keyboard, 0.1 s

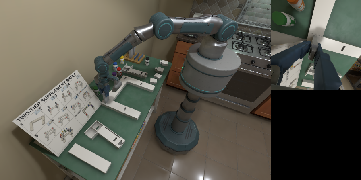R -168 734 654, 1 100 0, 90 -1 -43, 17. Base. Camera 844, 3 72 69, 100 -4 0

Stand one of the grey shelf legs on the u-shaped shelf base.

> z13
